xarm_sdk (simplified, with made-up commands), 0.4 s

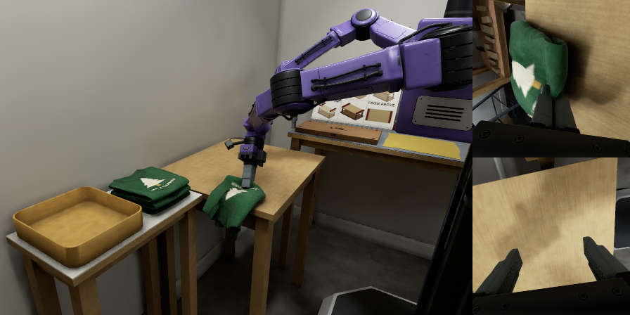R 550 -230 871, 0 0 -100, -100 0 0, 94. L 505 158 749, -16 55 -82, -8 -83 -55, 7. Base. Camera 127 920 1149, 46 -82 -34, -87 -50 4
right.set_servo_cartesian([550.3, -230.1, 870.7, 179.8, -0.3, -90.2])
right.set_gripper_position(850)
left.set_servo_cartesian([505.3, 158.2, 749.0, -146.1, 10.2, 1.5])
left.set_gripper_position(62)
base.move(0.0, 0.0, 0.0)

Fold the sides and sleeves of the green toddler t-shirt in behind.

right.set_servo_cartesian([550.3, -230.4, 870.6, 179.8, -0.3, -90.2])
left.set_servo_cartesian([503.1, 132.7, 748.0, -144.9, 10.1, 1.7])
left.set_gripper_position(99)
